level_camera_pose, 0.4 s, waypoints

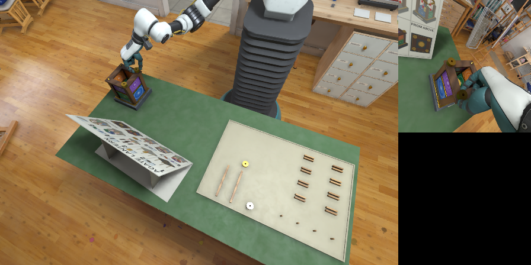R -317 650 688, 0 100 2, -95 0 -31, 9, tips 12 30 125, 18 64 126, 7 45 69, -10 42 62, -21 40 56. Base. Camera 823, -3 88 47, 100 4 0
R421662422500600502405500469009t500500500i500500500m500500500r500500500l500500500 B500500500

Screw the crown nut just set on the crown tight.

R421662422499600501405499469015t506495500i497505500m500500498
